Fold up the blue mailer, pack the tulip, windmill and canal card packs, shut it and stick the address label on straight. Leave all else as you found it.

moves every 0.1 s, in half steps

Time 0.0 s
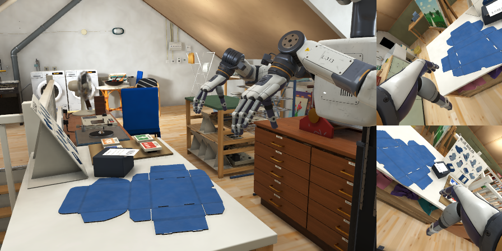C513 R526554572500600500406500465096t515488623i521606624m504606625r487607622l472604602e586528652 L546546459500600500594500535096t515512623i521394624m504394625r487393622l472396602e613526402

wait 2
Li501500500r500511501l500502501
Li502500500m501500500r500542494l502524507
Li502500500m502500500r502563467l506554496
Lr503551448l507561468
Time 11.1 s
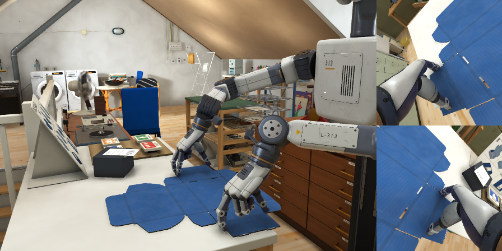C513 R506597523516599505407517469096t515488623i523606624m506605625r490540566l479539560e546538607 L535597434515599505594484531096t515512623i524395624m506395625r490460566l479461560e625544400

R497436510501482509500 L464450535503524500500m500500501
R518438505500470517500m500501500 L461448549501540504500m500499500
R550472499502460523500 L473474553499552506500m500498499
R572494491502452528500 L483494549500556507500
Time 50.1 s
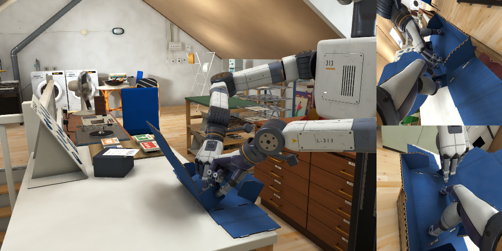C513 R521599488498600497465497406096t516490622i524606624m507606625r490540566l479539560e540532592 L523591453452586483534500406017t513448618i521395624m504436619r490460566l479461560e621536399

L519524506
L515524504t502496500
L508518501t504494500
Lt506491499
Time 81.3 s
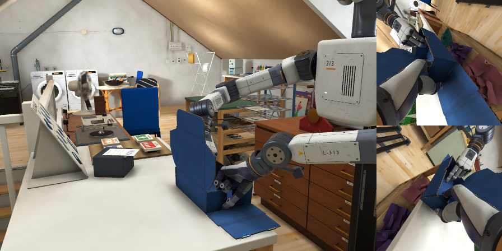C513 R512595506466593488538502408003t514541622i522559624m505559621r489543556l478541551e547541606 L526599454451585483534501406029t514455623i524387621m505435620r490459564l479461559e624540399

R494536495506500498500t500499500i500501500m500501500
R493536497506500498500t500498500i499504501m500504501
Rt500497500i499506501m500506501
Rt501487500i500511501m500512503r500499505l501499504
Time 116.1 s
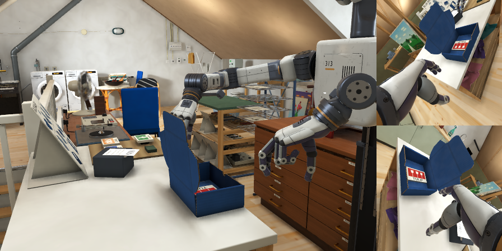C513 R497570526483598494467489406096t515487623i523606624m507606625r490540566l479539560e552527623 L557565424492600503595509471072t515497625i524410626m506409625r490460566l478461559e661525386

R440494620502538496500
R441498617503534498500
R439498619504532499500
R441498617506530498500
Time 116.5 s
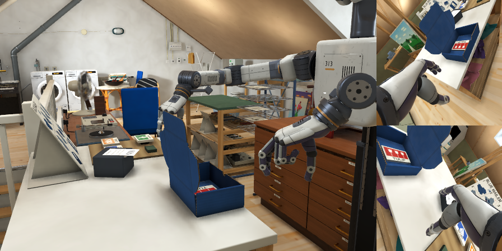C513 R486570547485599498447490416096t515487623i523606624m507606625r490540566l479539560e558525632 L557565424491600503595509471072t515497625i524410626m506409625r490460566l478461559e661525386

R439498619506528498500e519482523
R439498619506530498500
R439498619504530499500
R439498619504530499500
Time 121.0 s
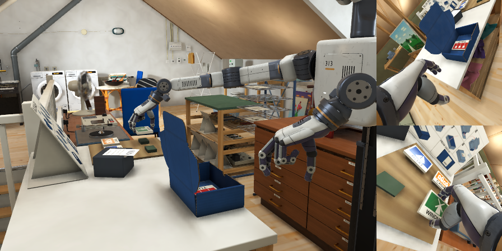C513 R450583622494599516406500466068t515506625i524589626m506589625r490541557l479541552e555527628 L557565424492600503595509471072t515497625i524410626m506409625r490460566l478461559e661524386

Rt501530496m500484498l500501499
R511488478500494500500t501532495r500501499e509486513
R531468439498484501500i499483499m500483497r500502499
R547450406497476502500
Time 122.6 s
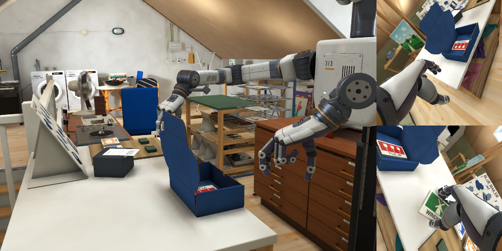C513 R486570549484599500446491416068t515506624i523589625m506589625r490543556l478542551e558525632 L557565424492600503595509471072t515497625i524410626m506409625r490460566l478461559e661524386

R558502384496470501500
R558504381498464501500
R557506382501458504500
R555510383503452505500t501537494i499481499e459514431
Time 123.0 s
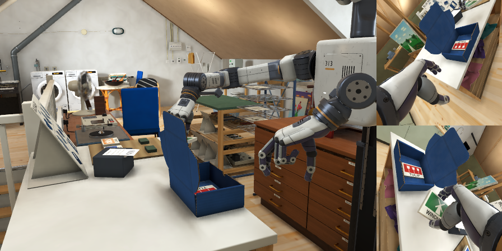C513 R497571525483598495468490406068t515506624i523589625m506589625r490543556l478542551e551528622 L557565424492600503595509471072t515497625i524410626m506409625r490460566l478461559e661524386

R553512384506448505500e457508421
R549514382507446507500
R544518379508446504500
R539522378508448501500
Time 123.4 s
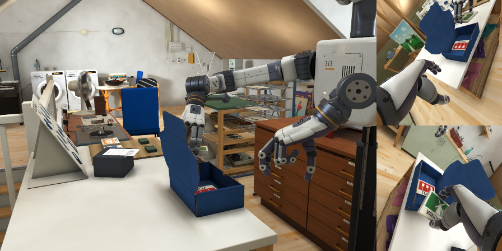C513 R507574501482598493504494400068t514506624i523589625m506589625r490543556l478542551e543530604 L557565424492600503595509471072t515497625i524410626m506409625r490460566l478461559e661524386

R533526377510450500500
R525540390508458501500
R515564414506470501500
R505578448503482500500e505530433
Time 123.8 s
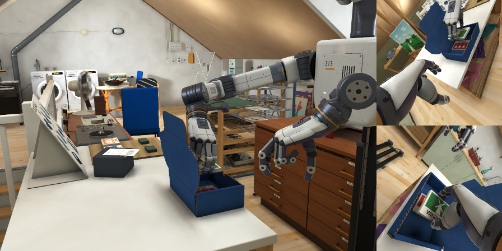C513 R512580481483598494531499405068t514506624i523589625m506589625r490543556l478542551e539535580 L557565424492600503595509471072t515497625i524410626m506409625r490460566l478461559e661524386

R500570476
R495554493t503538493
R498542497
R498526497
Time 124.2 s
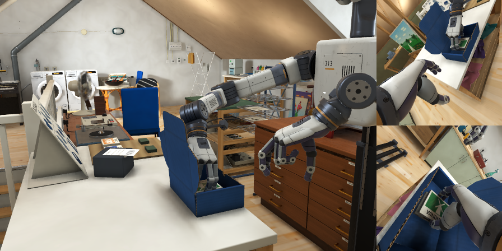C513 R512594476484599494536500407068t514506624i523589625m506589625r490543556l478542551e540540575 L557565424492600503595509471072t515497625i524410626m506409625r490460566l478461559e661524386

R499512498
hold
hold
hold
hold
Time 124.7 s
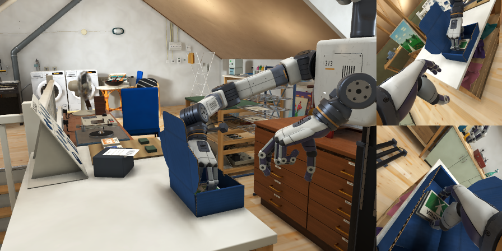C513 R512595476484598493536500407068t514506624i523589625m506589625r490543556l478542551e541541574 L557565424492600503595509471072t515497625i524410626m506409625r490460566l478461559e661524386

Rt502528497i499486500m500486498
Rt500510500i500495500m500495500
Rt500499500i500501500m500501500
Rt500497500i500503500m500503500
Rt500496500i500505500m500505500
Rt501483498i500513500m500517500r500498504l500498504
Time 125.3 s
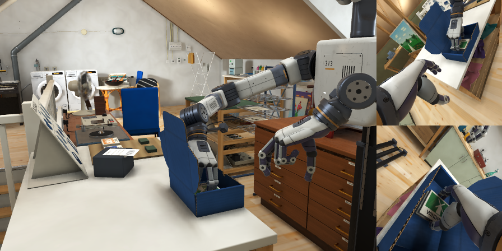C513 R512595476484598494536500407074t514503624i523592625m506591625r490543556l478542551e541541574 L557565424492600503595509471072t515497625i524410626m506409625r490460566l478461559e661524386

Rt501483498m500515500r500499503l500499503
Rt501488499i500508499m500510500r500498507l501498506
Rt500497500i500503499r500499504l500500503
Rr500500504l500500503
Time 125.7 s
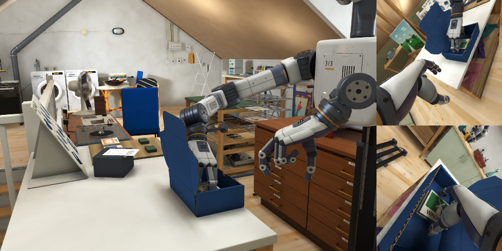C513 R512596476484598494536500407096t515486623i524605625m506607626r490541562l478540556e541541574 L557565424492600503595509471072t515497625i524410626m506409625r490460566l478461559e661524386

R500492500r500500502l500500502
R503452505r500500502
R505410518500504500500r500500502
R497396548497514500500r500500502l501500501e487448565
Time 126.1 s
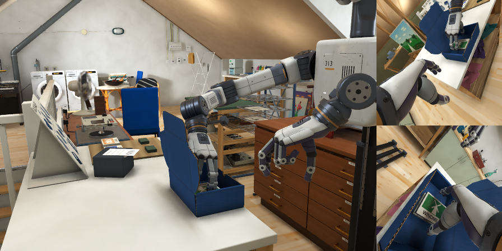C513 R512587477483598494535500406096t515487623i524606624m506607626r490541565l478540558e540537577 L557565424492600503595509471072t515497625i524410626m506409625r490460566l478461559e661524386

R490418580494526499500r500499501
R479446605492538499500r500499501
R471468616492544499500l500499501
R463480618492550499500
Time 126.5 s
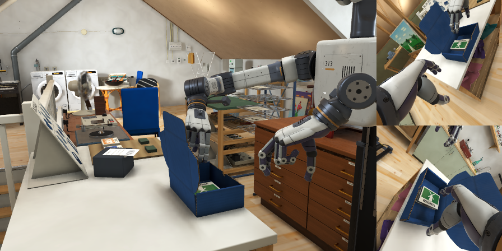C513 R510575493482598493517496401096t515487623i524606624m506607626r490540566l479540559e541531599 L557565424491600503595509471072t515497625i524410626m506409625r490460566l478461559e661525386

R461484615490552497500
R456486609491552494500e538482593
R448486600493552493500
R440490574497552492500
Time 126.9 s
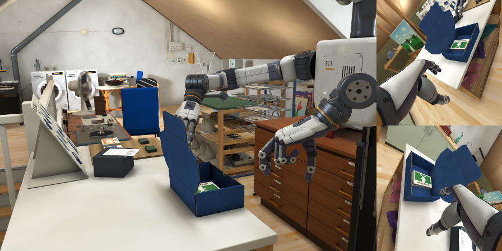C513 R500571518483598493477489403096t515487623i524606624m506607626r490540566l479539560e548528618 L557565424491600503595509471072t515497625i524410626m506409625r490460566l478461559e661525386

R433492547498554494500
R426494513502554496500
R418496491505556497500
R416498474508554497500
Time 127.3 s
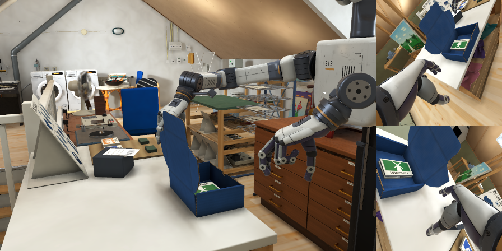C513 R486570523485599500442491419096t515487623i524606624m506607626r490540566l479539560e547527615 L557565424492600503595509471072t515497625i524410626m506409625r490460566l478461559e661525386

R412500469510554498500
R413498466510554498500e462484400
R413498466510554498500
R413498466509554499500
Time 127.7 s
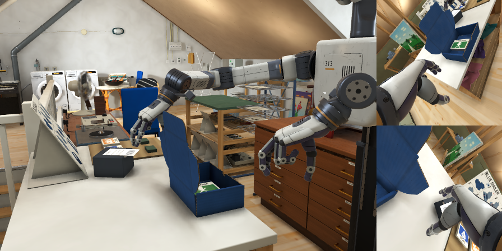C513 R468570518490599510416498445096t515487623i524606624m506607626r490540566l479539560e539525596 L557565424492600503595509471072t515497625i524410626m506409625r490460566l478461559e661524386

R418498467509550499500
R448500478507534500500
R479498488
R499500498501502502500
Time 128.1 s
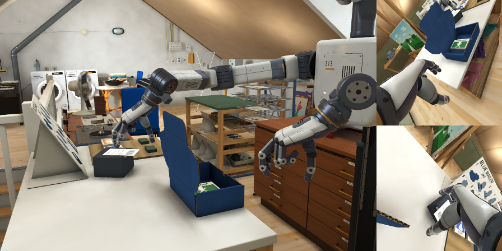C513 R457570514495598517406501467096t515487623i524606624m506607626r490540566l479539560e537523578 L557565423492600503595509471072t515497625i524410626m506409625r490460566l478461559e661524386

hold
hold
B500499500
B500493500
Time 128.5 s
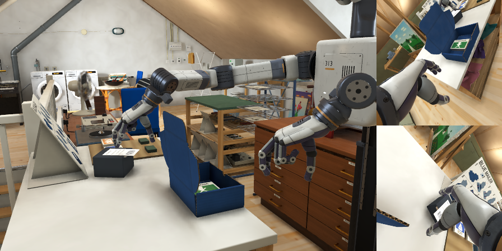C513 R458569514494599516406500467096t515487623i524606624m506607626r490540566l479539560e537523578 L557565424492600503595509471072t515497625i524410626m506409625r490460566l478461559e661524386

B500483500
B500472500
B500463500
B500454500
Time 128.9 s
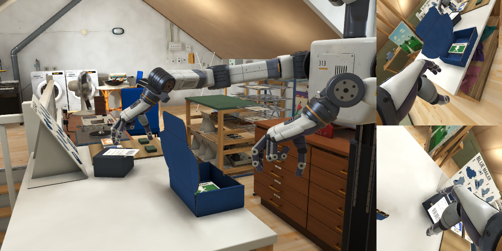C513 R454569523494598517406500467096t515487623i524606624m506607626r490540566l479539560e533523588 L554565433491600503595509471072t515497625i524410626m506409625r490460566l478461559e658524396

B500446500
B500440500
B500435500
B500432500
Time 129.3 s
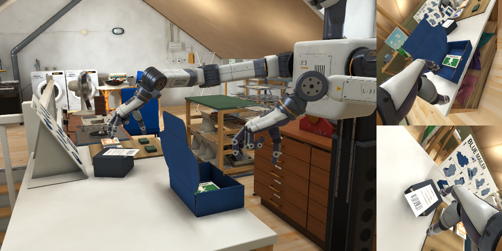C513 R445569546494598516406500467096t515487623i524606624m506607626r490540566l479539560e524523610 L545565456492600503595509471072t515497625i524410626m506409625r490460566l478461559e649524419

B500429499
B500429499
B500430500
R500500500 B500433500
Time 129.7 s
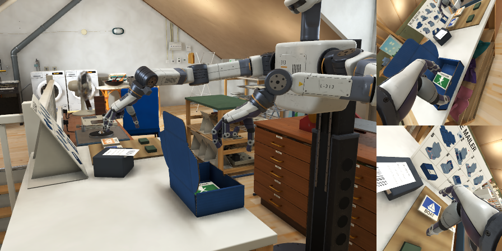C513 R435569574494599516406500467096t515487623i524606624m506607626r490540566l479539560e514523638 L534565484492600503595509471072t515497625i524410626m506409625r490460566l478461559e638524446

B500436500
B500441500
B500449500
B500456500
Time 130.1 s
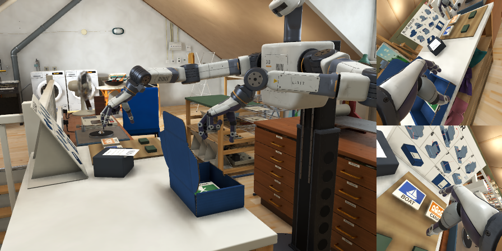C513 R426570598495599516406500467096t515487623i524606624m506607626r490540566l479539560e505523662 L525565508492600503595509471072t515497625i524410626m506409625r490460566l478461559e629524470

B500465500
B500475500
B500486500
hold
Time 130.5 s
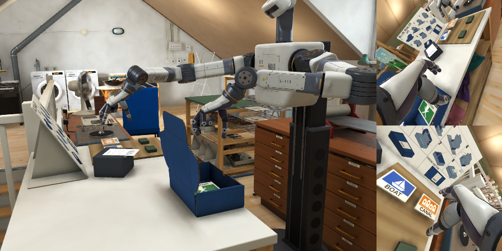C513 R422570609495599516406500467096t515487623i524606624m506607626r490540566l479539560e501523672 L521565519492600503595509471072t515497625i524410626m506409625r490460566l478461559e625524480

L503502493500500500500
hold
L500500500
hold
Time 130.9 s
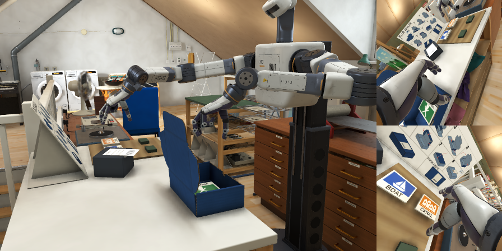C513 R422569607494598516406500467096t515487623i524606624m506607626r490540566l479539560e501523672 L522565517492600503595509471072t515497625i524410626m506409625r490460566l478461559e625524480

hold
hold
hold
hold
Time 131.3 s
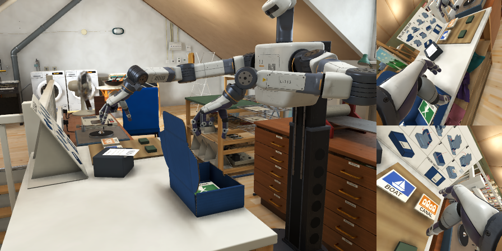C513 R422569608494599516406500467096t515487623i524606624m506607626r490540566l479539560e501523672 L522565518492600503595509471072t515497625i524410626m506409625r490460566l478461559e625524480

R474536508
R451568517
R445582519
R453564513
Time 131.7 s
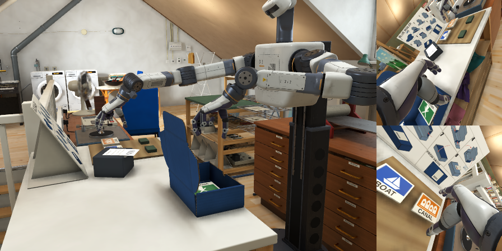C513 R415580610495599516406501467096t515487623i524606624m506607626r490540566l479539560e502527666 L521565518492600502595509471072t515497625i524410626m506409625r490460566l478461559e625524480

R474538508
R491512504
hold
hold
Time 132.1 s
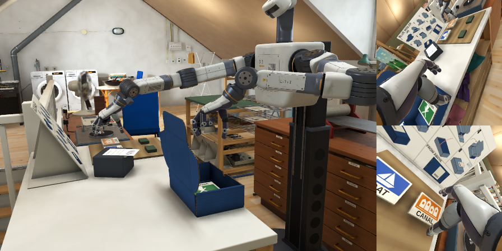C513 R412584611495599516406500467096t515487623i524606624m506607626r490540566l479539560e502529662 L522565518492600503595509471072t515497625i524410626m506409625r490460566l478461559e625524480

hold
R500502500t500503501i500499500m500498499
R508506497t500506502i500495501m500494500
R514510495t500506502i500495501m500495500
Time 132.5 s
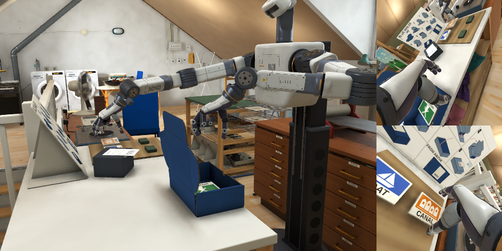C513 R412585611494599516406500467096t515488623i524605625m506605625r490540566l479539560e502529663 L521565518492600503595509471072t515497625i524410626m506409625r490460566l478461559e625524480

R511522495t500506501i500497501m500499500
R503532498t500510502i500496502m500498501r500500498l500500499
R502538499t500503500i500498500m500498500r500500499
R500536500t500497500i500499500r500501500l501500500
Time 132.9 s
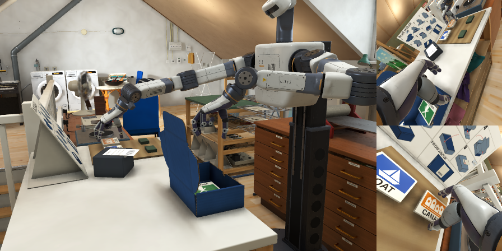C513 R413590611495599516406500467086t515499625i524599626m506601626r490540565l478539559e503532663 L522565518492600503595509471072t515497625i524410626m506409625r490460566l478461559e625524480

R500522500r500500501
Rl500500501
hold
hold
Rt500505500i500495500m500494500
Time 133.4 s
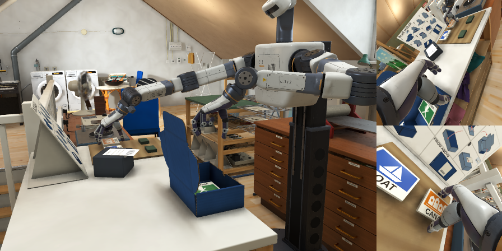C513 R413593611494599516406500467092t515493625i524600626m506600625r490540566l478539560e503534662 L522565518492600503595509471072t515497625i524410626m506409625r490460566l478461559e625524480

Rt500511500i500489500m500488500
Rm500488500
Rt500509500i500491500m500489500
Rt500501500i500497500m501500500
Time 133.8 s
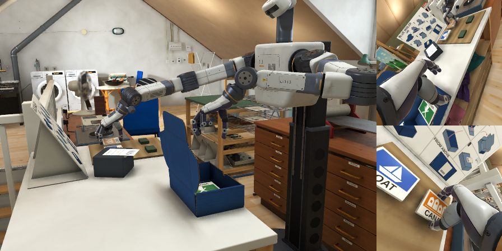C513 R413593611494599516406500467071t515502625i524589626m506589626r490540566l478539560e503534662 L522565518492600503595509471072t515497625i524410626m506409625r490460566l478461559e625524480

Rt500506500i500499500m500497499
Rt501525499i499491500m500489498r500500498l501501498
Rt502541494i499482499m499480496r500500497
R500498500t503545491i499478498m499477495r500500497l501500497
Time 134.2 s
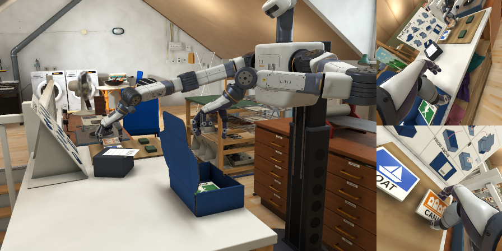C513 R413593611494599516406500467068t516505625i524588626m506588625r490540564l479540558e503534662 L522565518492600503595509471072t515497625i524410626m506409625r490460566l478461559e625524480

R500484500t503545490i499476498m499476495r500500497l501500497
R500464500m500475495r500500497
R500434500r500500497l500500498
R500410500t502545490r500500497l500500498e491456519
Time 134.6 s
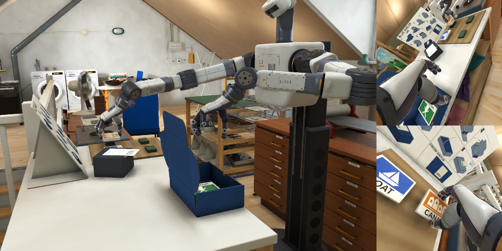C513 R413587611494599516406500467067t516506625i524588626m507588625r490540561l479540555e503531664 L521565518492600503595509471072t515497625i524410626m506409625r490460566l478461559e625524480

R500396500e490444517
R500402500m499476495r500501497l500501498
R501436502
hold
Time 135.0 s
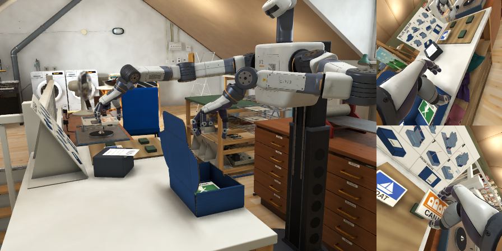C513 R413568611494598516406500467067t515505625i524588626m507588625r490541558l479540553e501522666 L522565518492600503595509471072t515497625i524410626m506409625r490460566l478461559e625525480

R500498500r499501499l500501498
hold
hold
Rt503545490r500501499 B500503500
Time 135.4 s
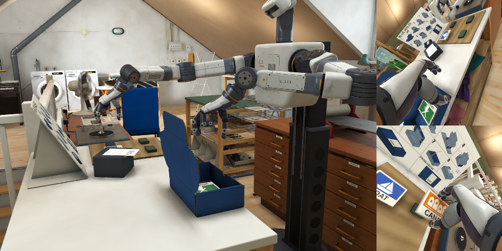C513 R413568611494599516406500467067t515505625i524588626m507588625r490541557l478541551e501522666 L521565518492600503595509471072t515497625i524410626m506409625r490460566l478461559e625525480

B500510500
B500522500
B500534500
B500544501
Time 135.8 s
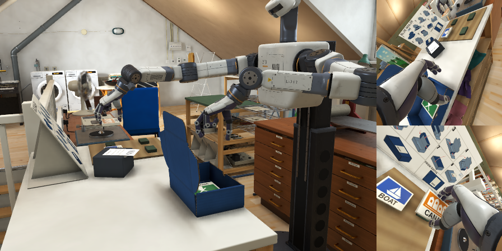C513 R417568602495599516406500467067t515505625i524588626m507588625r490542556l478541551e504522659 L525565509492600502595508471072t515497625i524410626m506409625r490460566l478461559e628525473

B500553501
B500560501
B500566500
B500568500
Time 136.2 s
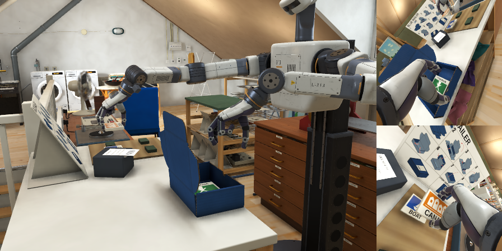C513 R426568577494599516406500467067t515505625i524588626m507588625r490542556l478541551e512522636 L534565484492600502595509471072t515497625i524410626m506409625r490460566l478461559e637525450

B500568501
B500567501
B500564501
B500559500
